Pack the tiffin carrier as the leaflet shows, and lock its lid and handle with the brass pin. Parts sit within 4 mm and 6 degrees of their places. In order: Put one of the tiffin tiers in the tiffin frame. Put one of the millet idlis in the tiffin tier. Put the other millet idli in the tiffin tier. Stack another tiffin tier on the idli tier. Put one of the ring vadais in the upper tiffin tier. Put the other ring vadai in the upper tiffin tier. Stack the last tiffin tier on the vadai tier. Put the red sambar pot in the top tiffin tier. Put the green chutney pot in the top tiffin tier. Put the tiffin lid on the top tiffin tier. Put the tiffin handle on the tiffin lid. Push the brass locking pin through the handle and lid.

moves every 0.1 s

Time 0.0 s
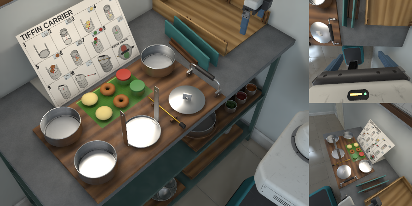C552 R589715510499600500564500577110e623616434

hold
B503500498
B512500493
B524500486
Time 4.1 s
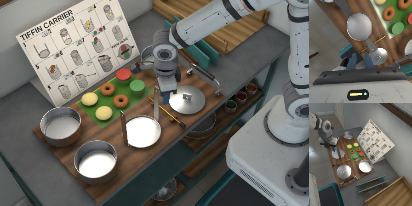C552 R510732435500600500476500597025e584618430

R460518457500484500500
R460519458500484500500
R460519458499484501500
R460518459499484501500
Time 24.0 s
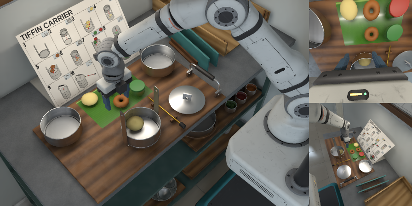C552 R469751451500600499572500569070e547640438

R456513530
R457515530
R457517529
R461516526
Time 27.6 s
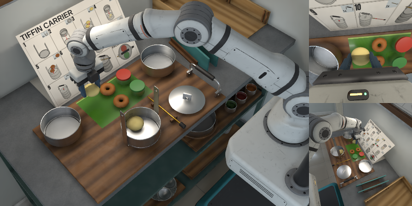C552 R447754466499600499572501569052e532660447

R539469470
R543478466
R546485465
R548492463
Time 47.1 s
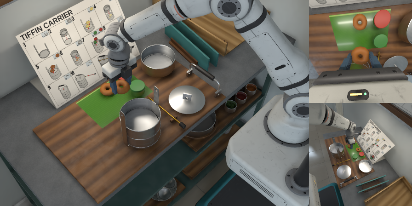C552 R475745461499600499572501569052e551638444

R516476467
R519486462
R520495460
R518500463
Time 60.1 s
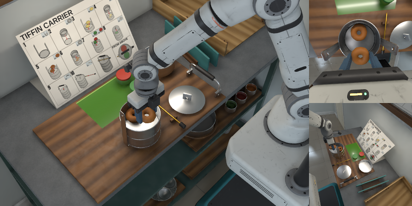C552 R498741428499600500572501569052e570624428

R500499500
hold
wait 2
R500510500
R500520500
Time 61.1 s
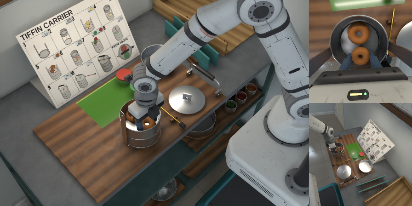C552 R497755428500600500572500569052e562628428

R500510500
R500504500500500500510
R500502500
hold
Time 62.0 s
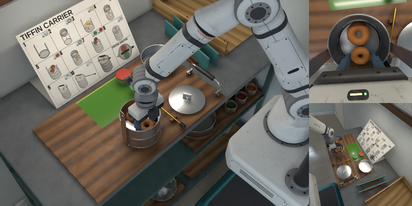C552 R497754428500600500572500569062e561629428

R500462500
R501454501500502500463
R501450503500508500500
R502451506500515500500
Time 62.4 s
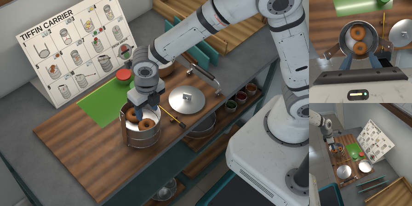C552 R498736429499600500577501564048e571623428

R503456512500520500500
R505461518500521500500
R508470527500520500500
R509479533500520500500
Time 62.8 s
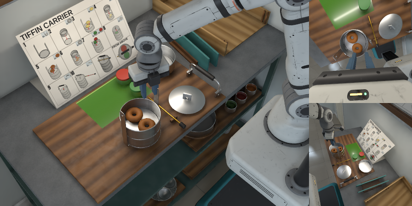C552 R500722437499600499592501540025e581619430

R511491539500520499500
R511500541500521499500
R512507542500521500500
R511511541500521500500
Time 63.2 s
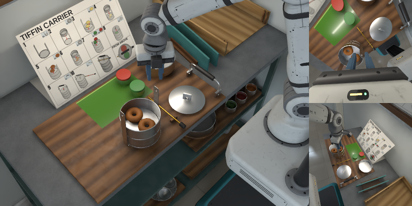C552 R505722453499600499599501512025e584618435

R512514540501520500500
R511516539501520500500
R511518538501520500500
R511519538500520500500
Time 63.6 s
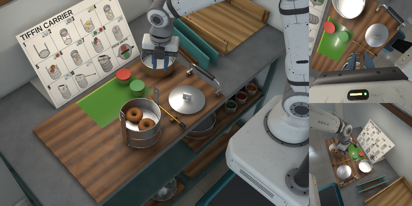C552 R509729469499600499599501483025e582619440

R510522537500520500500
R510523536500521500500
R510525535501521500500
R510525534501521500500
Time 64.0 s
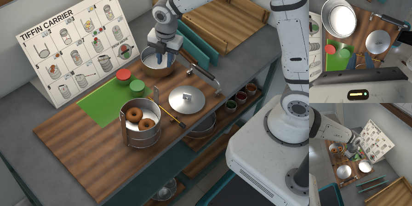C552 R513738484499600499590501456025e578622448

R510526534501520500500
R509526533500520500500
R509525532500518500500
R508523529501516500500
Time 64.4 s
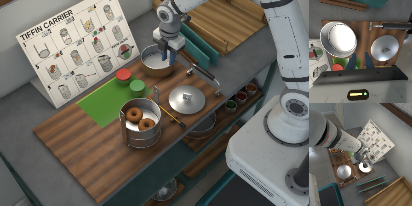C552 R516749497499600499575500433025e573627457

R507519524501511500500
R506514518
R503507510500502500500
hold
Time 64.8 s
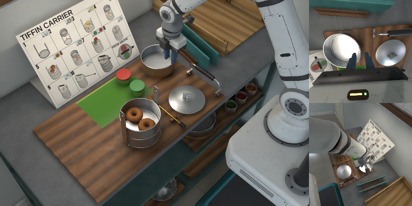C552 R518754503499600500569500428025e571630463

R500500500
hold
hold
R500507500
R500515499
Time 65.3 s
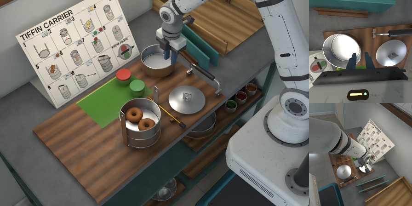C552 R518754503499600500569501428025e570631463

R500523499
R500526499
R500524500
R500520500
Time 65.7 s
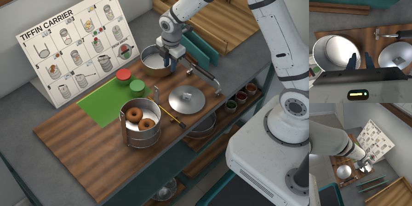C552 R518765503499600500569500428025e566635466

R500514500
R501509499
R500504500
hold
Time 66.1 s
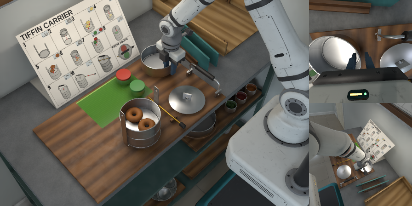C552 R518768503499600500569500428025e564637468

hold
R500500500500500500475
hold
hold
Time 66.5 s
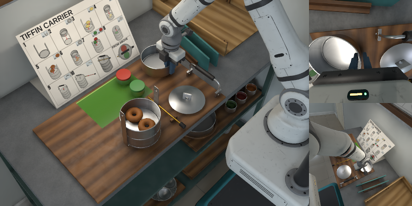C552 R518768503499600500569500428010e564637468

hold
hold
hold
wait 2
R500490499
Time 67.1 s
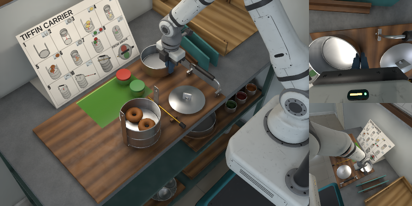C552 R518768503499600500569500428004e564637468

R500479498
R499465493
R498457485
R495452476
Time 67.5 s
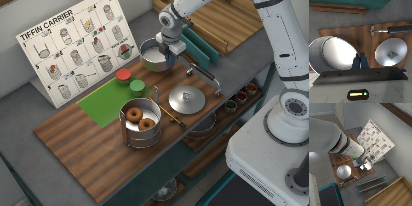C552 R517754499499600500569500428004e569631462

R494452470
R494453466
R494455463
R493457461
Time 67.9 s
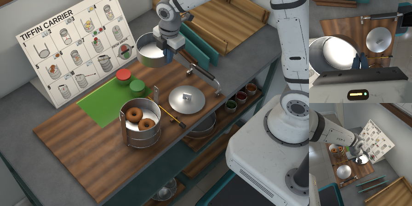C552 R515736485499600500569500428004e578623450

R492459458
R491462456
R491466453
R491472450
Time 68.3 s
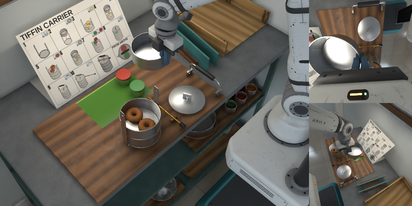C552 R512721467500600500569500428004e587618439

R490478447
R489487444
R489494444
R490499448
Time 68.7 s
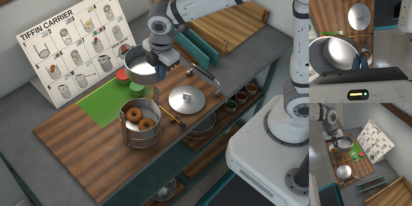C552 R508717445500600500569500428004e590616433

R491500454
R493500464
R495500475
R497500487
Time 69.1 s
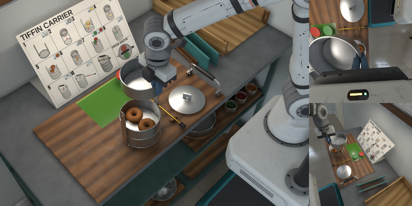C552 R506717432500600499569500428004e589617429

hold
hold
hold
hold
R498500491
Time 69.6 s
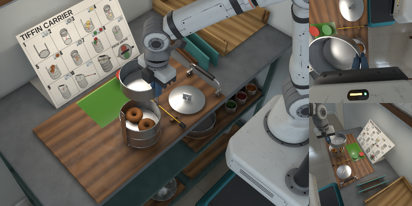C552 R506717431500600499569500428004e588617429

R497500482
R496501477
R496503479
R497509486
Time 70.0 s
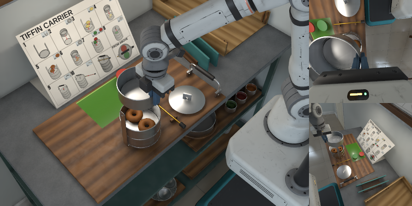C552 R504718423500600499569500428004e587617427

R499515492
R500520497
R500524499
R500530500
